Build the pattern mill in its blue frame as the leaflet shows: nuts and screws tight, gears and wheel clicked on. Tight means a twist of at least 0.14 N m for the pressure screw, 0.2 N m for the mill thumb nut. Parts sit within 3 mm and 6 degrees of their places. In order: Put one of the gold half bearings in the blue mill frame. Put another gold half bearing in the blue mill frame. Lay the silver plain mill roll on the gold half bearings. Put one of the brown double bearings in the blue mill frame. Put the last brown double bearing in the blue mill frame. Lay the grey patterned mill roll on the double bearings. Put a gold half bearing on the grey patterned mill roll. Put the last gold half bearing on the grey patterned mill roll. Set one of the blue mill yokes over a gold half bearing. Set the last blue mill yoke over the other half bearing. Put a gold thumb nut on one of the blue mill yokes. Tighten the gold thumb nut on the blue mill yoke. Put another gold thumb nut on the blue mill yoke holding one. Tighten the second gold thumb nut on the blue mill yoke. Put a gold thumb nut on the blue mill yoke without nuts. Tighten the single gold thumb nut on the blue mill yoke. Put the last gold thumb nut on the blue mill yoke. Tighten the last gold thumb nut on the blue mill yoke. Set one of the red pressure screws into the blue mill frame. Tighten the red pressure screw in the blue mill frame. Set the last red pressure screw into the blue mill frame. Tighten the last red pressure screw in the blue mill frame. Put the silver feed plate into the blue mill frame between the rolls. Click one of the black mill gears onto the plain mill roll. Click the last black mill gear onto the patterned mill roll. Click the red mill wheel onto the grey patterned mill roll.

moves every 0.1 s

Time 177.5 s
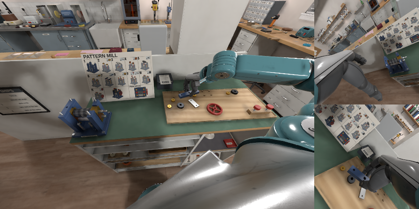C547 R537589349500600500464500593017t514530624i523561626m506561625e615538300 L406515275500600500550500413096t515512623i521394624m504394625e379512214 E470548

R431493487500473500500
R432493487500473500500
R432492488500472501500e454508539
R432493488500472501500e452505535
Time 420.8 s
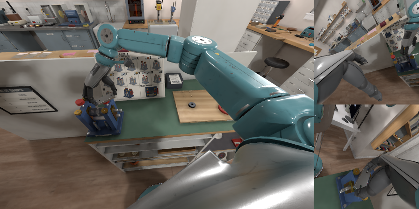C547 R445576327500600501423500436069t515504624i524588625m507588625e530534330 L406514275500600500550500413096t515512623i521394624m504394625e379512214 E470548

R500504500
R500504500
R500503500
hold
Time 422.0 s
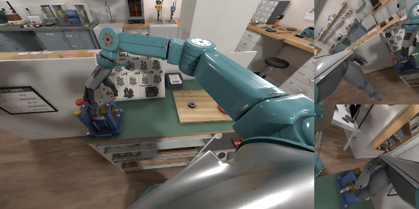C547 R445578327500600501423500436077t515501624i524593626m507592625e530535330 L406514275500600500550500413096t515512623i521394624m504394625e379512214 E470548

hold
hold
hold
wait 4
R500490500t500506500i500496500m500494500
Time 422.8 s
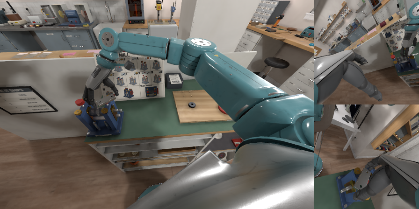C547 R445578327500600501423500436084t515497624i524596626m507596625e530535330 L406514275500600500550500413096t515512623i521394624m504394625e379512214 E470548

R500480500501498500500t500512500i500490500m500488500
R501478498508492500500t500512500i500489500m500488500
R502483496516486501500t500503500i500500499m500499500
R504488494522481501500t501508500i500498500m500497500e500480498
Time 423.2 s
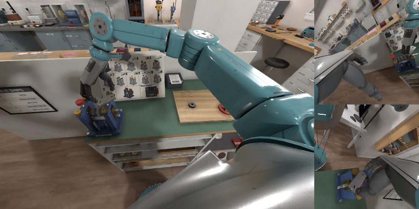C547 R445570327498599516433510426064t515508624i524588625m507586625e529530329 L406514275500600500550500413096t515512623i521394624m504394625e379512214 E470548

R506493493524479501500t500499500i500501500m499500500e504479498
R508496493525478502500t500505500i500496500m500496500
R509497492525478502500t500499500i500498500m500499500
R510501492525479501500t500503500m500498500
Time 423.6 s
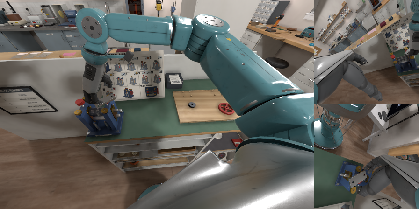C547 R448568325485587548458538418058t515511624i524585625m507584625e532523329 L406514275500600500550500413096t515512623i521394624m504394625e379512214 E470548

R510502493525479501500t500499500i500498500m500500501
R510503493524478502500m500500501
R510504493524478502500i500499500m500501500
R510505493524479501500m500500499
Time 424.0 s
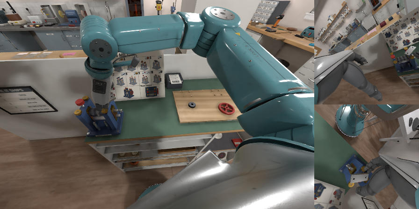C547 R451568323465564568481566427058t515511624i524583625m506584626e537520329 L406514275500600500550500413096t515512623i521394624m504394625e379512214 E470548

R510506494525479501500e511491500
R510508495525478501500e511492500
R509509496524478502500
R508510497524479502500
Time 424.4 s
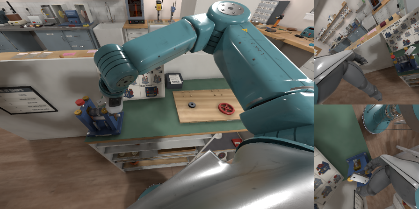C547 R454571321441538571499588453058t515511624i524583625m506584625e541517329 L406514275500600500550500413096t515512623i521394624m504394625e379512214 E470548

R506511498524479501500
R505511500524479501500
R503511500522481501500
R502508501517485501500
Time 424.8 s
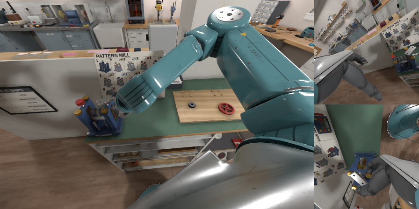C547 R455575320421514560506599485058t515511624i524583625m506584625e544520330 L406514275500600500550500413096t515512623i521394624m504394625e379512214 E470548

R501506501512490501500
R500504501508493501500
R500503501505496501500
R499506501502498500500
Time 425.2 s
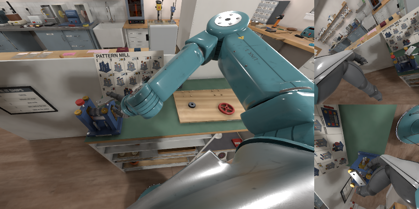C547 R455576321416507554506600496058t515511624i524583625m506584625e546522331 L406514275500600500550500413096t515512623i521394624m504394625e379512214 E470548

R498509501501499500500
R498510502
R498509502
R499506501
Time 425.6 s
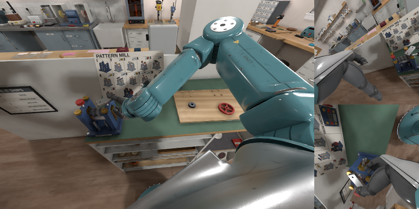C547 R454580321416507553506600497058t515511624i524583625m506584625e545525331 L406514275500600500550500413096t515512623i521394624m504394625e379512214 E470548

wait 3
R500500500
hold
hold
R496500502t500505500i500494500m500495500
R493500505t500511500i500489500m500489500
R491501506t500512500i500488500m500488500
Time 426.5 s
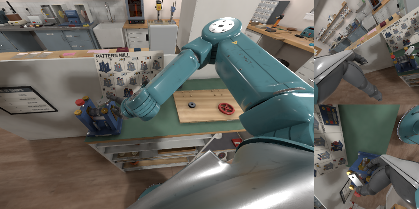C547 R453580322416507553506600496048t515515625i524578626m506578625e544526331 L406514275500600500550500413096t515512623i521394624m504394625e379512214 E470548

R491501506t500511500i500488500m500488500
R491501506t500509500i500495500m500496500
R492500505t500503500i500495500m500495500
R494501504t500499500i500499500m500499500
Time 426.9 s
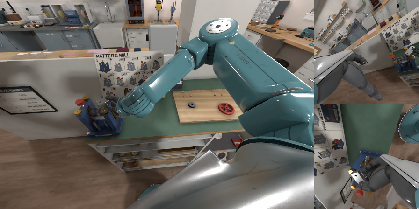C547 R449580325416507553506600497026t515527625i524567626m506568625e542526331 L406514275500600500550500413096t515512623i521394624m504394625e379512214 E470548

R495501503t500504499i500496500m500497500
Rt500502500i500499500
Rt500505499i500497499
Rt500500501i500501500
Rt500499500
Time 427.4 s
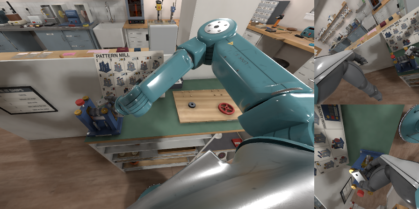C547 R448581325416507553506600496021t515529625i524564625m506566625e541526331 L406514275500600500550500413096t515512623i521394624m504394625e379512214 E470548

Rt500499500
Rt500505500i500495500m500495500
Rt500505500
Rt500505500i500494500m500495500
Rt500505500i500499500m500495500
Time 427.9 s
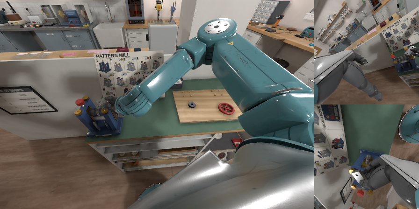C547 R448581325416507553506600496014t515533624i524562626m506561625e541526331 L406514275500600500550500413096t515512623i521394624m504394625e379512214 E470548

Rm500495500
Rt500499500m500495500
Rm500495500
Rt500506498i499496499m500498499
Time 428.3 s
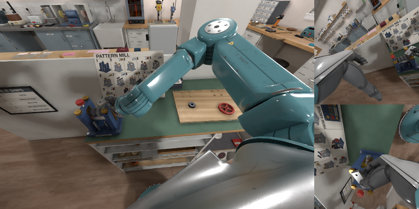C547 R448581325416507553506600496011t515533625i524562626m507557626e541526331 L406514275500600500550500413096t515512623i521394624m504394625e379512214 E470548

R499499501t501514496i499492498m499495497
Rt502520493i498490496m499492495
Rt502519493i499492497m499490495
hold
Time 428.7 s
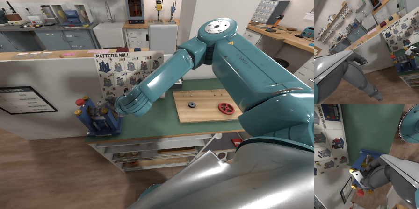C547 R448580325416507553506600497005t515537624i523557624m506557625e541526331 L406514275500600500550500413096t515512623i521394624m504394625e379512214 E470548

Rt501515495i499494498m500492496
Rt501512496i499496499m500493497
hold
R500500500
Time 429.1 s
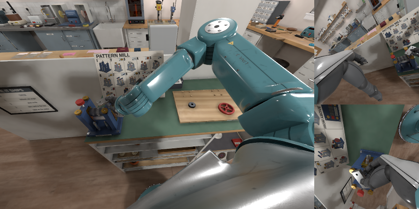C547 R448580325416507553506600497006t515537624i524557625m507557625e541526331 L406514275500600500550500413096t515512623i521394624m504394625e379512214 E470548

R500496497
R499492493500502500500
R496490484500508500500
R491491476500515500500
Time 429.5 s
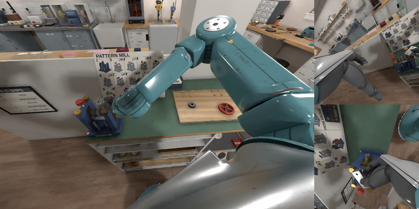C548 R448578322418507557506600496006t516537624i524558625m507557625e537524330 L406514275500600500550500413096t515512623i521394624m504394625e379512214 E470548

R486495472500520500500t501513496i499494498
R483499471500524500500t501515495i499493497m499492496
R482503472500525501500t501517494i498492497m499491496
R483506474500524501500
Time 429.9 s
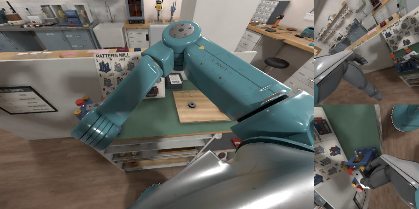C547 R442577311441507580504600494005t516537624i524557625m506557625e512526321 L406514275500600500550500413096t515512623i521394624m504394625e379512214 E470548

R487507481500518500500t501518493e462525476
R491506487500513500500e477528484
R495506494500508500500e487523490
R496505496501505501500e492517493
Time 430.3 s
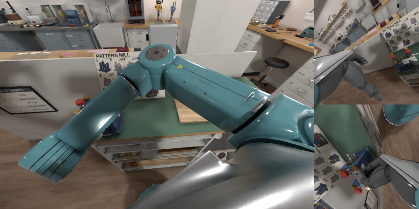C548 R439580306459507591503600493005t515538624i523558625m506557625e501536312 L406514275500600500550500413096t515512623i521394624m504394625e379512214 E470548

R494514495e493525493
R490523495500501500500e494535492
R488533496e496542490
R489539499e500543490
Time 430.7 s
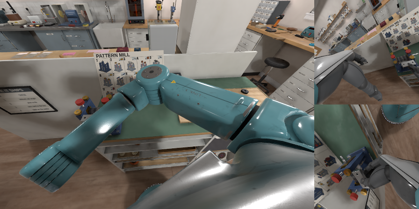C548 R435589304462507592503600493005t515538624i523558625m506557625e498549309 L406514275500600500550500413096t515512623i521394624m504394625e379512214 E470548

R490539505e504541491
R491534511e508537494
R493522517e510527498
R496511519e511517502
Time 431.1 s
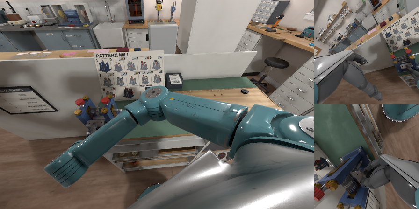C548 R431602308462507592503600493005t515538624i523558625m506557625e501564306 L406514275500600500550500413096t515512623i521394624m504394625e379512214 E470548

R498503516e509510504
R499501510e506507503
R500500506t500517494i499491497e503504501
hold
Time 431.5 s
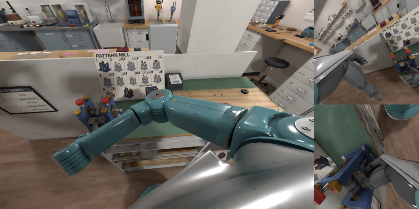C548 R431603313461507592503600493005t515538624i523558625m506557625e504567307 L406514275500600500550500413096t515512623i521394624m504394625e379512214 E470548

R500499500
hold
hold
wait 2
R501501499501500500500
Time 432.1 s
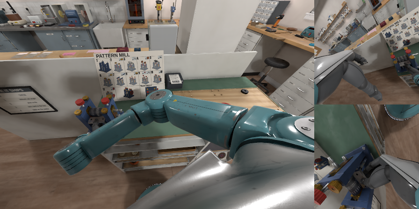C547 R431603313461507592503600493005t515537624i523558625m506557625e504567307 L406514275500600500550500413096t515512623i521394624m504394625e379512214 E470548

R502502498502501498500
R503503497503501497500e498506495
R502504497
R500504499501501499500e500507495
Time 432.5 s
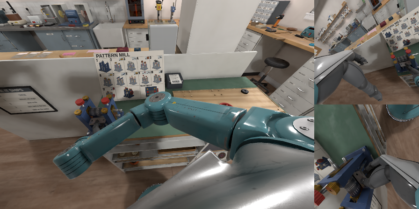C547 R432604312462505592505600496005t515537624i523558625m506557625e503569306 L406514275500600500550500413096t515512623i521394624m504394625e379512214 E470548

R498503502e500507495
R498502502e501507496
R498502502e502507497
R498502502e502507497
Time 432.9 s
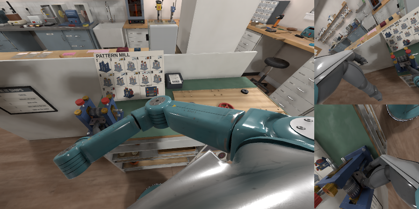C547 R431606313463505593506600497005t515537624i523558625m506557625e503572304 L406514275500600500550500413096t515512623i521394624m504394625e379512214 E470548

Re502506497
R500502500
R499500500
hold
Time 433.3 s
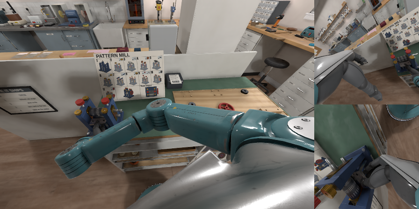C547 R431607313463505593506600497005t515537624i523558625m506557625e504574303 L406514275500600500550500413096t515512623i521394624m504394625e379512214 E470548

hold
hold
hold
hold
R499500501501499500500
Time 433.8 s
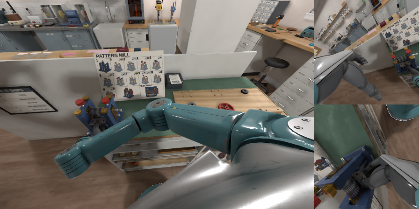C547 R431606313463505593506600497005t515538624i523558625m506557625e504574303 L406514275500600500550500413096t515512623i521394624m504394625e379512214 E470548

R499502501
R499504501
R499506501
hold
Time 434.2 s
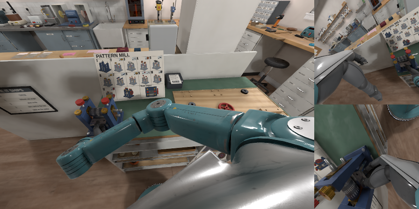C547 R431608313462505592506600497005t515537624i523557625m506557625e504574303 L406514275500600500550500413096t515512623i521394624m504394625e379512214 E470548

hold
R500500500
R499500501
R499500501
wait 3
Rt500512496i499494498m500494498
Rt500503499i500498499m500498499
Rt500499500i500501500m500501500
Rt500499500i500501500m500501500
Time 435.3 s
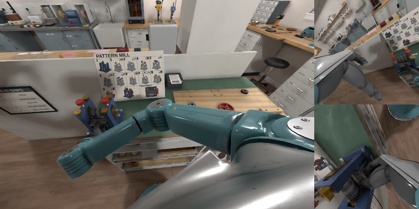C547 R431608313462505592506600497008t515536624i524559625m506558626e504575303 L406514275500600500550500413096t515512623i521394624m504394625e379512214 E470548

Rt500498500i500502500m500502500
Rt500498500i500502500m500502500
Rt500493500i500506500m500506500
Rm500506500
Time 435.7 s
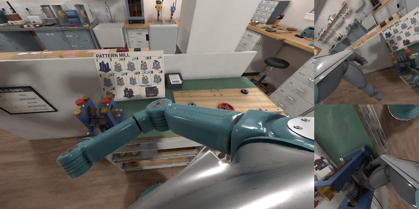C547 R431608313462505592506600497017t515531624i524563625m507563626e504574303 L406514275500600500550500413096t515512623i521394624m504394625e379512214 E470548

Ri500503500
Ri500501500
hold
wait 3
R504500491t500497500i500503500m500503500
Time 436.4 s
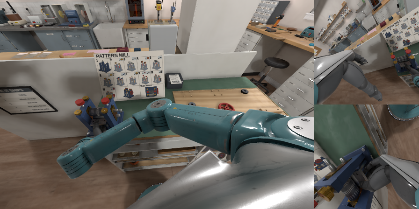C547 R431608313462505592506600497022t515528624i524565625m507566626e504574303 L406514275500600500550500413096t515512623i521394624m504394625e379512214 E470548

R509499482t500491500i500509500m500509500
R521495478499501501500t500486500i500514500m500514500
R533490481497504503500
R540487491493512509500t500493500
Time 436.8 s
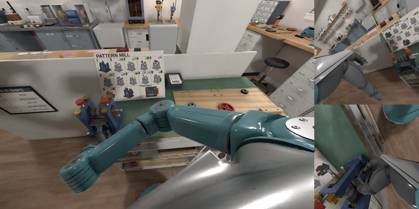C547 R441605305465507593502600494049t515515624i524579625m507579626e507577304 L406514275500600500550500413096t515512623i521394624m504394625e379512214 E470548

R540486501490519515500i500502500e514490520
R540488508488523518500e511468531
R540489512488524518500e514463533
R540493516487525518500e523472530
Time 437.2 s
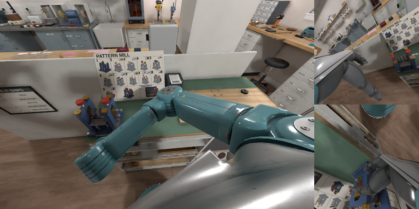C547 R459601308492517598474595481052t515513624i524580625m507580626e513569314 L406514275500600500550500413096t515512623i521394624m504394625e379512214 E470548

R539496519487525518500e530478528
R539499522487524518500e537479527
R538501523487523518500e543477526
R538501523487523518500e550482522
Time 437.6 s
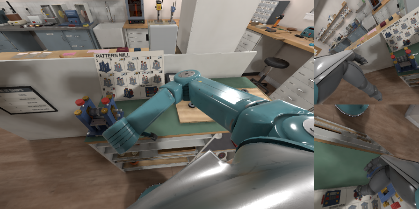C547 R476602317517537591443579479052t515513625i524580625m507580626e528559326 L406514275500600500550500413096t515512623i521394624m504394625e379512214 E470548

R538500523487524518500e556493516
R538501524487524518500
R539501524487523518500
R539501524487522518500
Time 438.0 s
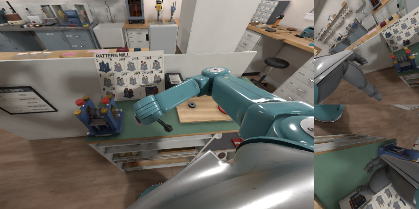C548 R493603326533560573419557489052t515513625i524580625m507580626e554558330 L406514275500600500550500413096t515512623i521394624m504394625e379512214 E470548

R539501524487523518500
R540501524488523518500
R540501524488523518500
R541501525488522518500
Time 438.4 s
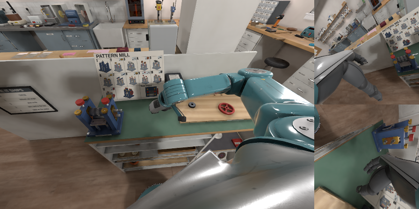C547 R509604335534581548406533510052t515513625i524580625m507580626e583556324 L406514275500600500550500413096t515512623i521394624m504394625e379512214 E470548

R541501525488522518500
R542502525487523518500
R542503524487523518500
R542503524487522518500
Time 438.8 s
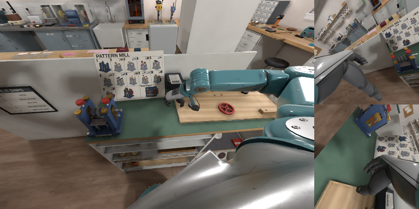C547 R526606344522595522408513537052t515513625i524580625m507580626e606547310 L406514275500600500550500413096t515512623i521394624m504394625e379512214 E470548

R541502524488522517500
R536501521490520516500
R530502517491516513500
R521502512494511509500
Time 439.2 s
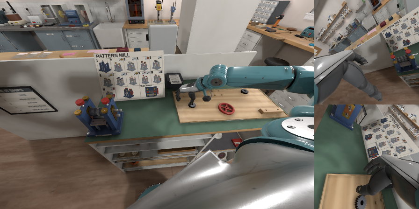C547 R540606352505600504419502559052t515513625i524580625m507580626e615539299 L406514275500600500550500413096t515512623i521394624m504394625e379512214 E470548

R514501508496508506500
R508501505498505504500
R508501504498503502500
R521505511
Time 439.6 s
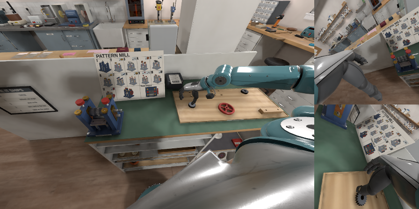C547 R544607354500600500423500564052t515513625i524580625m507580626e617537297 L406514275500600500550500413096t515512623i521394624m504394625e379512214 E470548

R534509518
R533513517
R522514512
R510512506
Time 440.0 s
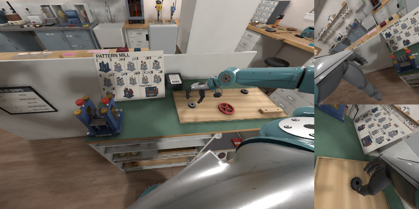C547 R556612360500600500423500564052t515513625i524580625m507580626e618536295 L406514275500600500550500413096t515512623i521394624m504394625e379512214 E470548

R504510502
hold
hold
hold
hold
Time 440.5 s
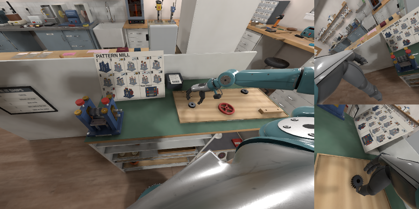C547 R556614360500600500423500564052t515513625i524580625m507580626e617536296 L406514275500600500550500413096t515512623i521394624m504394625e379512214 E470548

hold
R499510501
R499519501
R499521501
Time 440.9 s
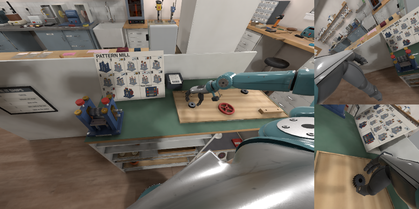C547 R556619361500600500423500564052t515513625i524580625m507580626e617538297 L406514275500600500550500413096t515512623i521394624m504394625e379512214 E470548

R500517500500500501500
R500513500
R501509500
hold
